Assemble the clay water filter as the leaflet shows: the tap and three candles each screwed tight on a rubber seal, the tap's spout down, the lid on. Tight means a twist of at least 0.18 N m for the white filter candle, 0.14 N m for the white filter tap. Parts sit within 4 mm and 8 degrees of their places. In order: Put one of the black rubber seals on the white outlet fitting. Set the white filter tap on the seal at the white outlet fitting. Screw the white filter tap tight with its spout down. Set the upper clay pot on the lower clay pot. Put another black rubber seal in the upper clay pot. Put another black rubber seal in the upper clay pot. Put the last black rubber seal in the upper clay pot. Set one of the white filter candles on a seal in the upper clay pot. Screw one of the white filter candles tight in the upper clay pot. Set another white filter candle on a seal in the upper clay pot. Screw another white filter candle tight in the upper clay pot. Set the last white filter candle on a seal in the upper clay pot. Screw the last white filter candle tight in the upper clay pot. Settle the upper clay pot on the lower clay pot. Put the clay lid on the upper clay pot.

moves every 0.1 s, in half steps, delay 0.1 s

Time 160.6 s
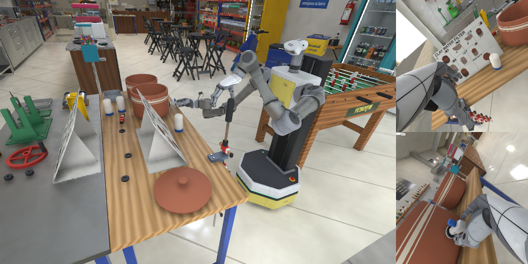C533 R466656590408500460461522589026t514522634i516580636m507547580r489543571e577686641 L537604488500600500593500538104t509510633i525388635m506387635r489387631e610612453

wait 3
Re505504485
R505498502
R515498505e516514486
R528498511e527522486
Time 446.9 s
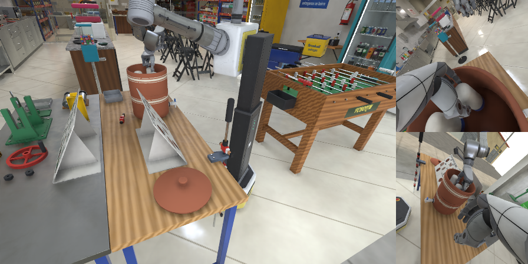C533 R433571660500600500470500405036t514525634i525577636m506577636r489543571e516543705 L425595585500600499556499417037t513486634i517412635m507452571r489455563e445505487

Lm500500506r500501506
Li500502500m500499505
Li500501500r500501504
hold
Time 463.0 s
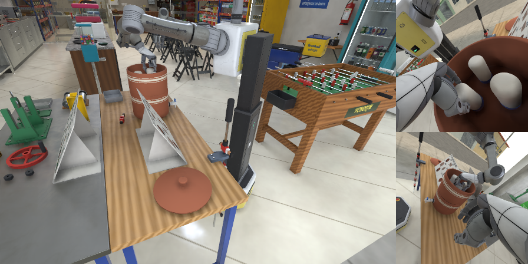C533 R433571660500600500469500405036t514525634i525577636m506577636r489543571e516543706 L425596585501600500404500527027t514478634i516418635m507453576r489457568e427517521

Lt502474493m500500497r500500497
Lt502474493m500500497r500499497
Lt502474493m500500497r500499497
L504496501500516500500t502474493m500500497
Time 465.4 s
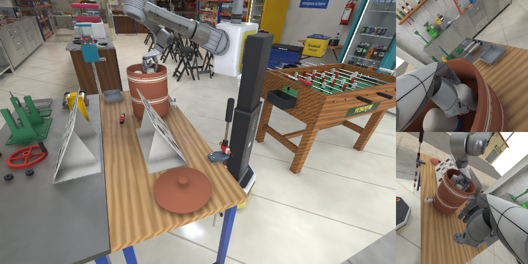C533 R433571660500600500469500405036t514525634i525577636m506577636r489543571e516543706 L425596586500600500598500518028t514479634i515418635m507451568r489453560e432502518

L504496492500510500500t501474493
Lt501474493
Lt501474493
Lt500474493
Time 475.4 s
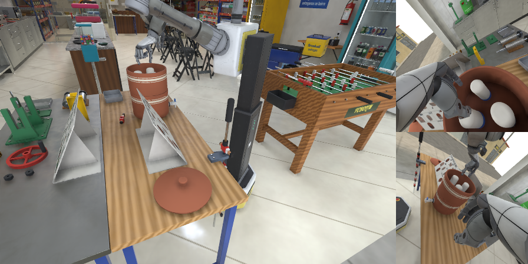C533 R432571660500600500469500405036t514525634i525577636m506577636r489543571e516543705 L421576565501600501571499570037t513486634i516412635m507453580r489457571e441496501

L489496419497428499500
L491496429497438499500
L493498445497456499500
L498498465496474501500
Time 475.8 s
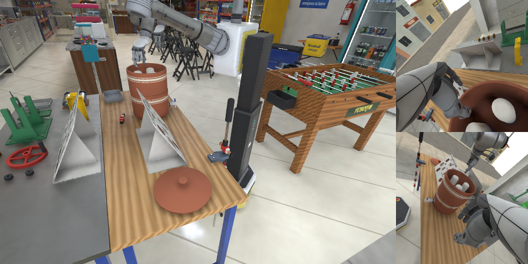C533 R433571660500600500469500405036t514525634i525577636m506577636r489543571e516543706 L419575548500600502528498596037t513486634i516412635m507453580r489457571e444499493

L500498483498488501500
L502498493
hold
hold
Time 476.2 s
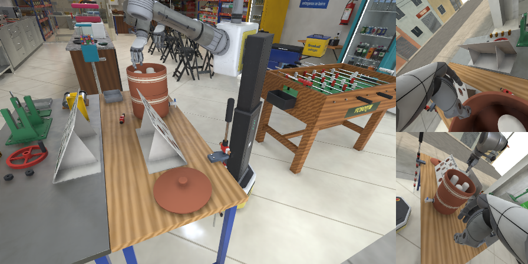C533 R433571660500600500469500405036t514525634i525577636m506577636r489543571e516543706 L418576543500600501516499599037t513486634i516412635m507453580r489457571e445501490

L504498501
hold
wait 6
L503506503t500499500i500503500
L503516503t501496500i500505500
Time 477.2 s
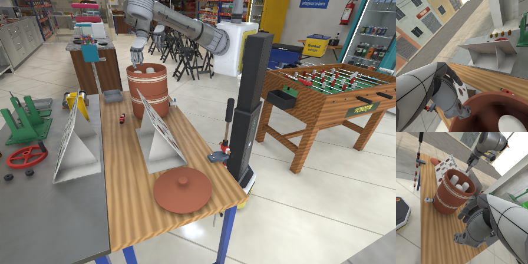C533 R433571660500600500469500405036t514525634i525577636m506577636r489543571e516543706 L418576542500600501516499599037t513486634i516412635m507453580r489457571e445501490

L505530502498500501500t501492500
L505542502t501492500i500505500
L503544503t500498500i500505500
L503540503t500499500e486506520
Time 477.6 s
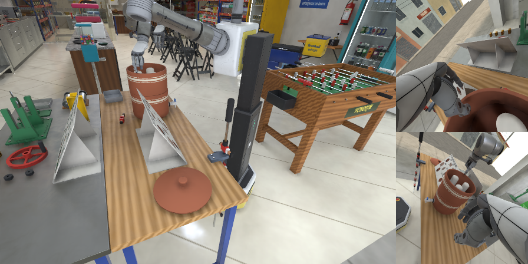C533 R433571660500600500469500405036t514525634i525577636m506577636r489543571e516543706 L418582543500600500516500599028t514480634i516417636m507453580r489457571e443502492

L505532502
L504526501t501491498i501510498m500500498r500500499
L504518501t500499500i499501500m499500500r500500501
L504510499t500496499i500505499r499500500
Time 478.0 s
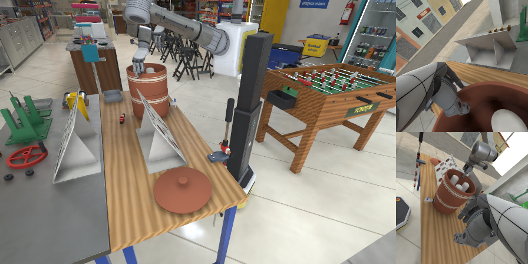C533 R433571660500600500469500405036t514525634i525577636m506577636r489543571e516543706 L418590543500600500516500599023t514478634i517423635m507453580r489457571e440504495

Lt499503501i499495501m500500501r500500501
hold
hold
Lt500497500i500504500
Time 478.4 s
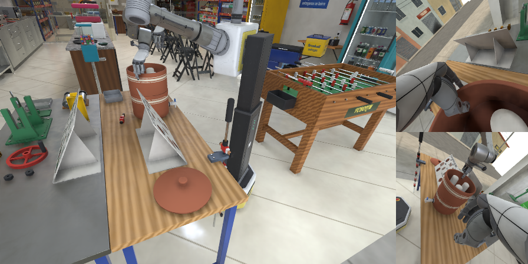C533 R433571660500600500469500405036t514525634i525577636m506577636r489543571e516543706 L418592543500600500516500599022t514477634i516423635m507453580r489457571e440505495

L503498501t501494500
Li500505500
Lt501496500i500505500
Lt501496500i500505500
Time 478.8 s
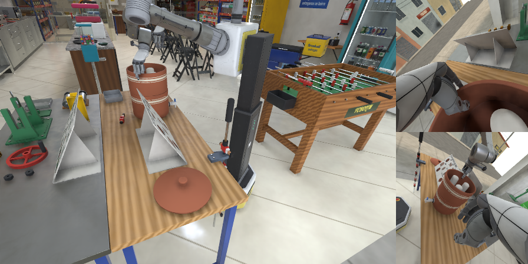C533 R433571660500600500469500405036t514525634i525577636m506577636r489543571e516543706 L418592543500600500516500599016t515472634i516426635m507453580r489457572e440505495

Li500505500
Lt500497500i500505500
Lt500497500i500505500
Lt501497500i501506500
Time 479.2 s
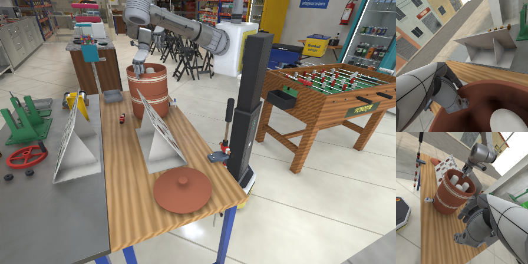C533 R433571660500600500469500405036t514525634i525577636m506577636r489543571e516543706 L418592543500600500516500599010t515469634i517431636m507453580r489457572e440505495

Lt501496500i501506500
Lt501496500i501506500
Lt501496500i500501499
Lt501496500i500500499
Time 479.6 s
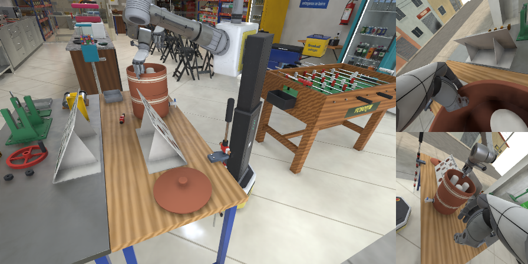C533 R433571660500600500469500405036t514525634i525577636m506577636r489543571e516543706 L418592543500600500516500599003t516465634i517437636m507453580r489457572e440505495

Lt501496500
Lt501496500
Lt501497500
Lt501497500
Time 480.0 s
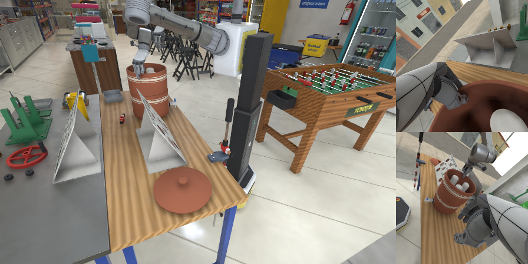C533 R433571660500600500469500405036t514525634i525577636m506577636r489543571e516543706 L418592543500600500516500599000t517459634i517436636m507453580r489457572e440505495

Lt501497500
Lt501497500
Lt500500501
Lt501489496i502513496m500500498r500500498
Lt503476489i505526489m500500496r500500497
Lt504466482i507534482r500500497
Lt504468482m500500497r500500497
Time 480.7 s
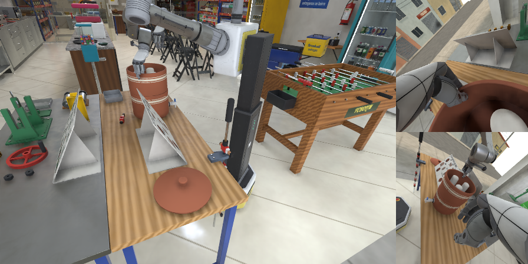C533 R433571660500600500469500405036t514525634i525577636m506577636r489543571e516543706 L418592543500600500516500599000t518455634i517438635m507453578r489457569e440505495

Lt504467482i507533482m500500497r500500497
Lt504468483m500500497r500500497
Lt504468483m500500497r500500497
Lt504468483m500500497r500499497
Lt504468483m500500497r500499497
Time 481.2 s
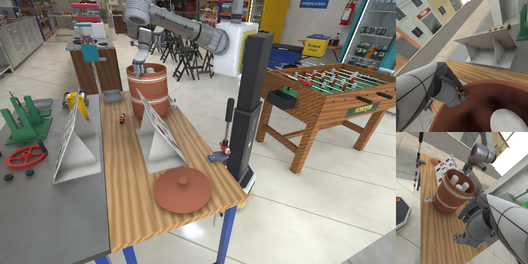C533 R433571660500600500469500405036t514525634i525577636m506577636r489543571e516543706 L418592543500600500516500599000t518455633i517438635m507453574r489457565e440505495

L504496501t504468483m500500497r500499497
L506496500t504468483m500500497
L508496499t504468483m500499497r500499498
L511496500500498500500t504468483
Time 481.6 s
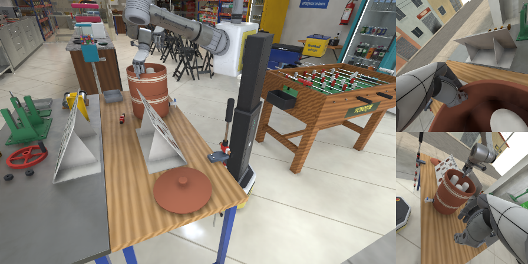C533 R432571660500600500469500405036t514525634i525577636m506577636r489543571e516543706 L418592543500600500516500599000t518455633i517438635m507453570r489455562e440505495

L513496500t504468483r500498499
L515496499t504468483
L514496497500498500500t504468483
L512496498t504468483
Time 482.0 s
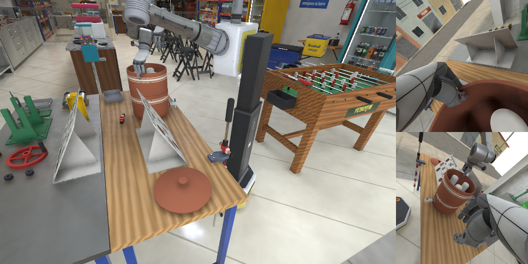C533 R432571660500600500469500405036t514525634i525577636m506577636r489543571e516543706 L419592543500600500515500599000t518455633i517438635m507452568r489454560e440505495

L512496498t504468483
Lt504468483
Lt504468483
Lt504468483
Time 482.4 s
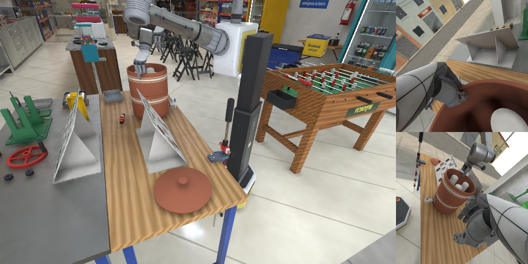C533 R432571660500600500469500405036t514525634i525577636m506577636r489543571e516543706 L420592543500600500514500599000t518455633i517438635m507452568r489453560e440505494

Lt504468483
Lt504468483
Lt504468483
Lt504468483
Lt503468483
Lt501483493i503518493
Lt500499500i500501500
Lt500501500i500499500
hold
Lt500500499i500500499
L504498501t500500499i500499499
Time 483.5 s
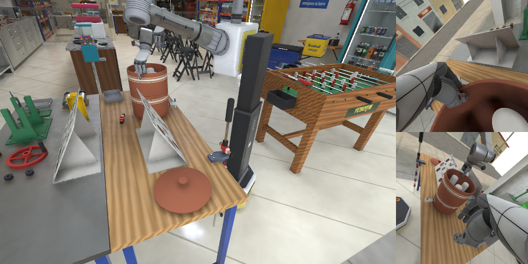C533 R433571660500600500469500405036t514525634i525577636m506577636r489543571e516543706 L420592543500600500514500599000t517458634i517436635m507452568r489453560e441505494

Lt499504500i499495500m500500501
Lt498512500i499490500m500501505r500502505
Lt497516500i499488501m500501504r500503507
Lt498515500i500488500m499501508r500502508
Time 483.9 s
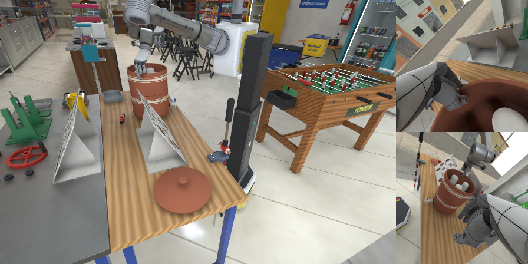C533 R433571660500600500470500405036t514525634i525577636m506577636r489543571e516543706 L420592543500600500514500599007t516465634i516430635m507452571r489455563e440505494

Lr500501506
Lm500500506
Li500500501r500500502
Lm500500503r500500501
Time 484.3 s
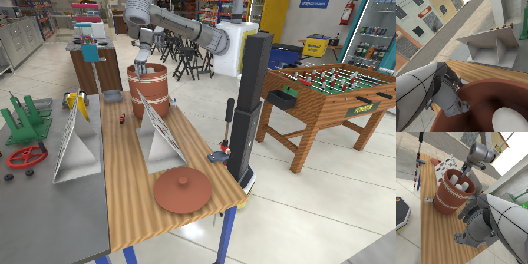C533 R433571660500600500470500405036t514525634i525577636m506577636r489543571e516543706 L420592543500600500514500599023t514476634i517420635m507453578r489456570e440505494

Lt500501500
hold
Li500501499
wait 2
L503496501
L503484501
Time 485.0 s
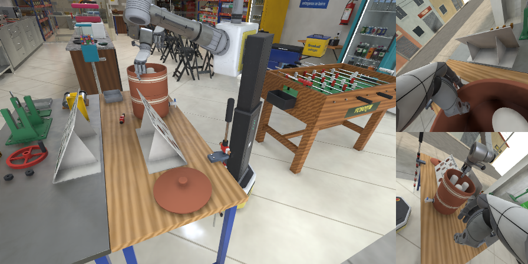C533 R433571660500600500469500405036t514525634i525577636m506577636r489543571e516543706 L420592543500600500514500599023t514477634i517422635m507453580r489456571e440505494

L503470501
L503456501
L501448502
L501450502
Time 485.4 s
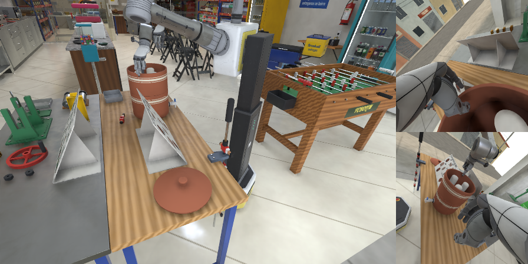C533 R433571660500600500470500405036t514525634i525577636m506577636r489543571e516543706 L420585543500600500514500599023t514477634i517422635m507453580r489456571e442503493

L503458501
L503472501
L503484501
L503492501
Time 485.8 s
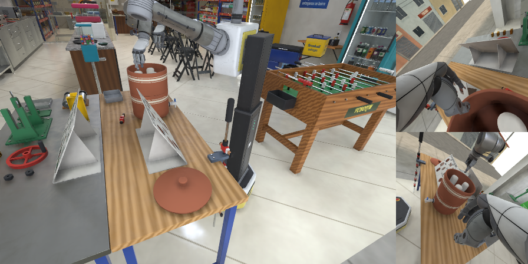C533 R433571660500600500469500405036t514525634i525577636m506577636r489543571e516543706 L420577543500600500514500599023t514477634i517422635m507453580r489456571e444501491

hold
hold
hold
B498501500
B489503500
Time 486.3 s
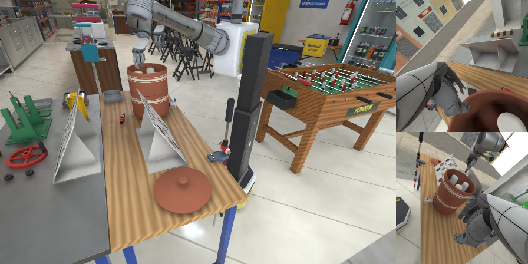C533 R433571660500600500470500405036t514525634i525577636m506577636r489543571e516543706 L420577543500600500514500599023t514477634i517422635m507453580r489456571e444501491

B477505500
B466508501
B457511501
L508496493501500502500 B448513501
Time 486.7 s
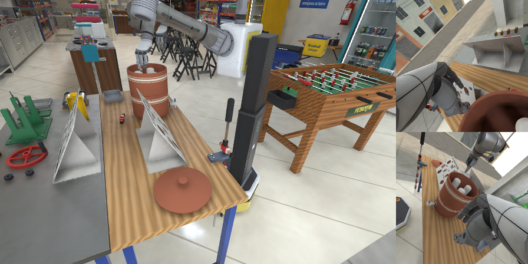C533 R440571652500600500470500405036t514525634i525577636m506577636r489543571e522543699 L428577535500600499514500599023t514477634i517422635m507453580r489456571e451501484

B442514502
B439515502
L501498504 B438516501
B439515501
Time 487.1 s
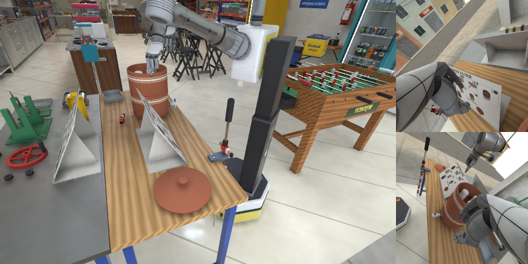C533 R458571631500600500470500405036t514525634i525577636m506577636r489543571e538543680 L446577514500600500514500599023t514477634i517422635m507453580r489456571e468501465

B443514502
B449513502
B457511501
B466508501
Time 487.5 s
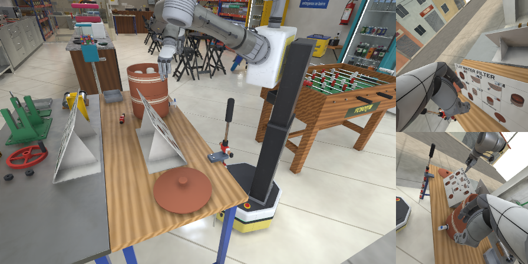C533 R475570612500600500471500404036t514525634i525577636m506577636r489543571e555543661 L463577495500600500513500599023t514477634i517422635m507453580r489456571e486501446

B477506501
hold
hold
hold
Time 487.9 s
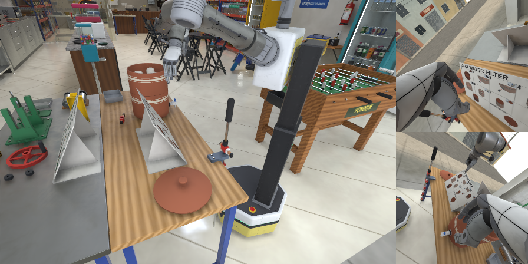C533 R480570606500600500471500404036t514525634i525577636m506577636r489543571e562543653 L469577489500600500513500599023t514477634i517422635m507453580r489456571e493501438

hold
hold
hold
hold
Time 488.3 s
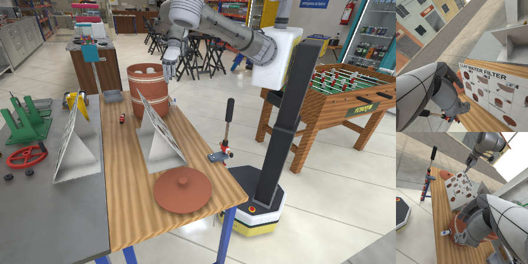C533 R480571607500600500471500404036t514525634i525577636m506577636r489543571e562543653 L468577490500600500513500599023t514477634i517422635m507453580r489456571e493501438

hold
hold
Li500499501
Lt499506501i501492502m500500508
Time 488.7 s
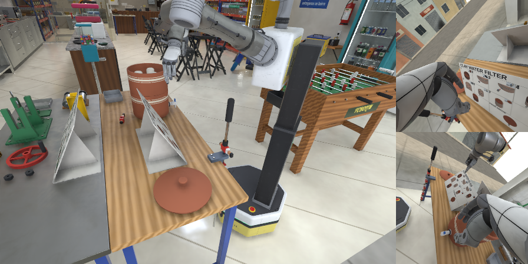C533 R479571607500600500471500404036t514525634i525577636m506577636r489543571e562543653 L468577490500600500513500599024t514477634i517422635m507453580r489456571e493501438

Lt497517502i503482502m499492529
Lt496526501i506473500m498464549
Lt496524499i505478499m498437545
Lt497517497m501442525
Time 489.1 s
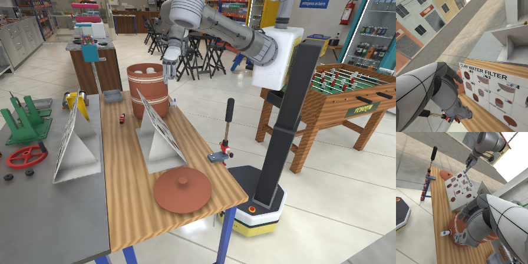C533 R480571607500600500471500404036t514525634i525577636m506577636r489543571e562543653 L468577489500600500513500599064t511498636i521398637m506435621r489456571e493501438

Li504493498m501469505
Lm502489500
hold
L505498496500498500500t501495500i501499499m501503500
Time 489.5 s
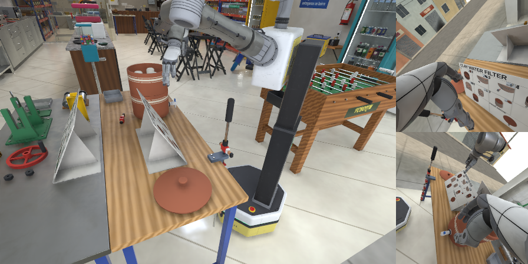C533 R480571607500600500471500404036t514525634i525577636m506577636r489543571e562543653 L468577490500600500513500599103t509510633i525391636m506389635r489456571e493501438

L508500486500490500500t501492501i500502500m500509500
L510504469500480500500t502489501i500505499m500511500
L514508446500464500500t502489501i500505499m500511500
L519510423500450500500t502489500m500510500
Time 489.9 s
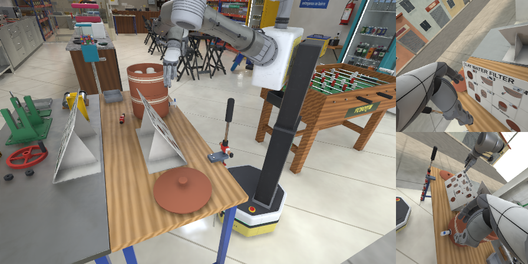C533 R480571607500600500471500404036t514525634i525577636m506577636r489543571e562543653 L469578485500600500502500600087t510500634i525397637m507398636r489456571e495502435

L523514406500440500500t502490500i500504499m500511500
L526516397500432500500t500497500i500507500m500505500
L527516392498428501500t501497500i500510500m500504500
L527516392498430501500t500498500i500499500
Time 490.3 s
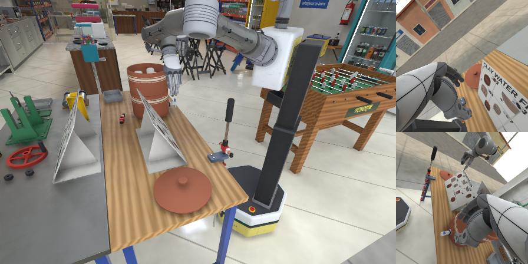C533 R480571607500600500471500404036t514525634i525577636m506577636r489543571e562543653 L474581464500600500455500589068t512491634i525404636m507408636r489456571e504507421

L525516395500432500500t501486499i500502500m500507499r500500499
L525516395500430500500t500500499m500501500r500500501
L525518395500430500500t500501500
L527518394499430498500i500503499
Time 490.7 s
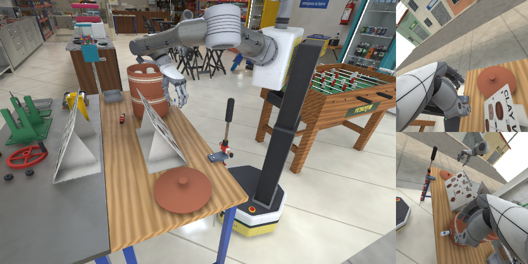C533 R480571607500600500471500404036t514525634i525577636m506577636r489543571e562543653 L479586440500600500416500554058t513484634i525407636m507412635r489456571e520512408

L527518394497430499500t500500501i500499500
L524524397498432501500t500500501i500502500
L524536404498436501500t500500499
L523552411498442501500t500501500e514490497
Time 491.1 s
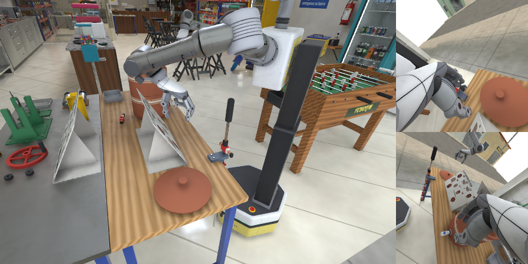C533 R480571607500600500471500404036t514525634i525577636m506577636r489543571e562543653 L484591417501600500400501504062t512488635i525409636m507410636r489456572e533514401

L520570420499448503500e492486507
L517584430501454502500e469490515
L515592441501462502500e450500520
L511592455499472503500e441508524
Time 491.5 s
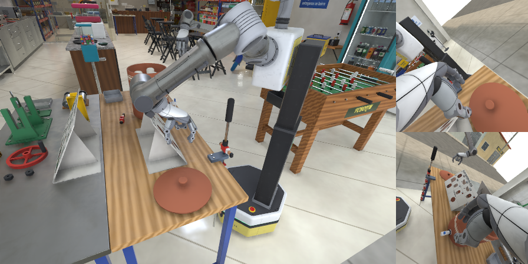C533 R480571607500600500471500404036t514525634i525577636m506577636r489543571e562543653 L487608400501600500406501466062t512488634i525410636m507410636r489456572e532512402

R504498501 L509590471499482503500
L507584485499490503500
L505576496
L506562504e467536510
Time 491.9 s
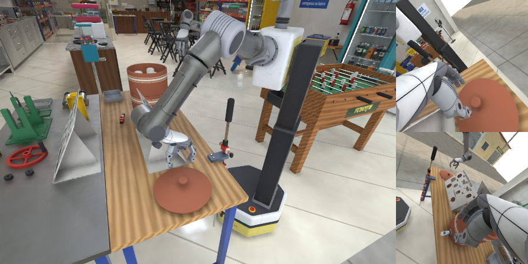C533 R480571607500600500471500404036t514525634i525577636m506577636r489543571e562543653 L488627394501600500411501454062t512488634i525410636m507410636r489456572e520516406

L504544505e477532506
L505528502
L501512504
L505504502
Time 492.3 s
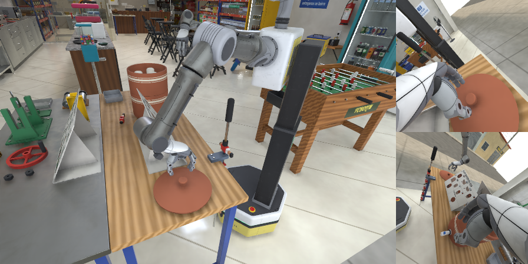C533 R480571607500600500471500404036t514525634i525577636m506577636r489543571e562543653 L489637394500600500411500454062t512488634i525410636m507410636r489456572e515522408

hold
L503498501
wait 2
L504506505
L506516511
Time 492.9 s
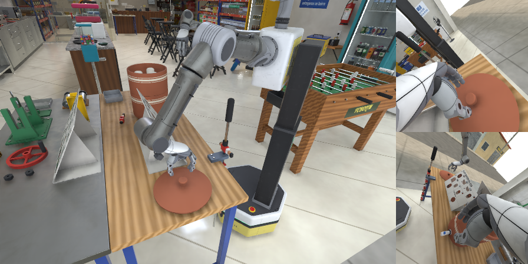C533 R480571607500600500471500404036t514525634i525577636m506577636r489543571e562543653 L489637394500600500411500454062t512488634i525410636m507410636r489456572e514522408

L507532514
L505544513
L503548508
L503546503
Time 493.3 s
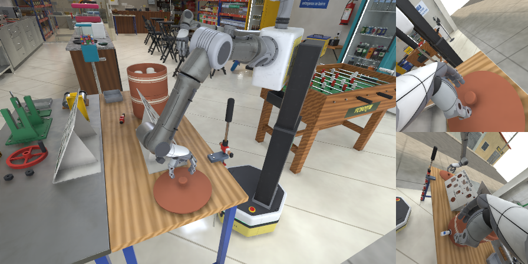C533 R480571607500600500471500404036t514525634i525577636m506577636r489543571e562543653 L489644397500600500411500454062t512488634i525410636m507410636r489456572e511526409

L504538501
L504528501501500502500
L503516501
L503508501
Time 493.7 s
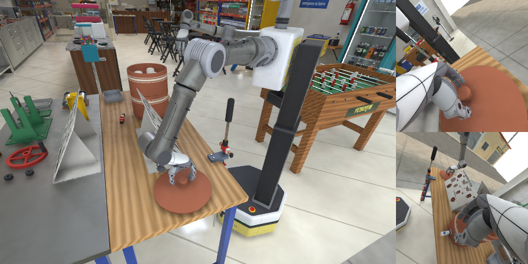C533 R480571607500600500471500404036t514525634i525577636m506577636r489543571e562543653 L489653397500600500411500454062t512488634i525410636m507410636r489456572e508533411

L503504501
hold
hold
hold
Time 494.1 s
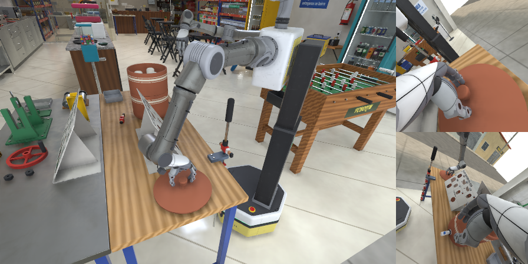C533 R480571607500600500471500404036t514525634i525577636m506577636r489543571e562543653 L489655397500600500411500454062t512488634i525410636m507410636r489456572e508534411

hold
Li500501500m500502500
Lt501496500i500504500m500505500
Lm500505500
Lt501496500i500504500m500505500
Lt501496500i500505500m500505500
Lt501496500i500505500m500505500
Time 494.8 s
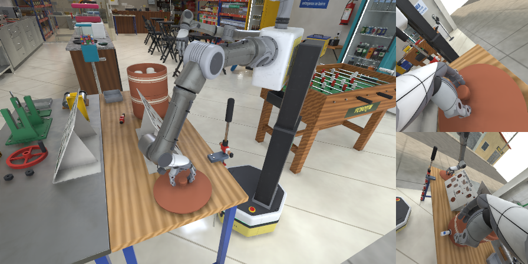C533 R480571607500600500471500404036t514525634i525577636m506577636r489543571e562543653 L489655397500600500411500454054t513485634i525414636m507415636r489456572e508534411

Lt501496500i500506500m500505500
Lt501496500i500506500m500505500
Lt501496500i500506500m500505500
Lt501495500i500506500m500506500
